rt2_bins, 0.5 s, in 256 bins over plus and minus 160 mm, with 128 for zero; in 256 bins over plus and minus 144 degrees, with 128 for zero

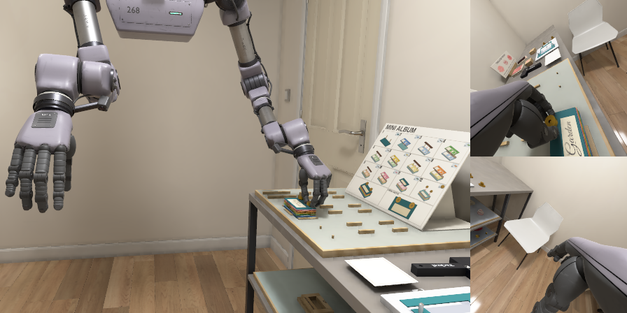R 607 -172 991, 0 0 -100, 100 0 0, 96, tips 15 -12 123, 26 105 124, 5 106 125, -16 106 122, -40 102 103. L 269 441 863, -1 0 -100, -95 -30 1, 17, tips 15 -30 124, 22 -62 126, 5 -62 125, -12 -41 57, -27 -39 52. Base. Camera 1258 -31 1154, -96 23 -15, 23 97 3

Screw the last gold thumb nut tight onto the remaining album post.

0 128 128 128 128 128 128 0 128 128 128 128 128 128 128 128 128 128 128 128 128 128 128 128 129 127 128 128 92 250 128 128 128 128 128 128 128 128 128 128 128 128 128 128 128 128 128 128
